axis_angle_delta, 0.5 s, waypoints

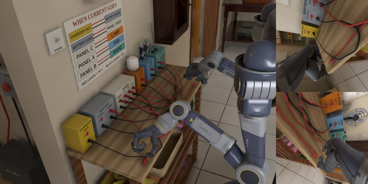R 409 -313 41, 3 -54 -84, 100 5 0, 9, tips 18 30 107, 18 64 107, 7 44 74, -10 40 66, -22 39 59. L 416 319 42, 0 54 -84, -100 0 0, 8, tips 18 -30 107, 18 -63 108, 6 -44 74, -10 -40 66, -21 -39 60. Base. Camera 61 919 757, 43 -74 -52, -88 -46 -7

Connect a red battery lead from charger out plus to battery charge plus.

right position: 0.0 -0.6 -1.9; rotation: 0.00 0.12 -0.99 0.5; gripper: 0.8; thumb: 0.0 0.0 0.0; index: 0.0 0.0 0.0; middle: 0.0 0.0 0.0; ring: 0.0 0.0 0.0; little: 0.0 0.0 0.0
left position: -0.2 1.8 -2.6; gripper: 0.8; thumb: 0.1 0.0 0.0; index: 0.0 0.1 0.0; middle: 0.0 0.0 0.0; ring: 0.0 0.0 0.0; little: 0.0 0.0 0.0
base: 0.0 0.0 0.0
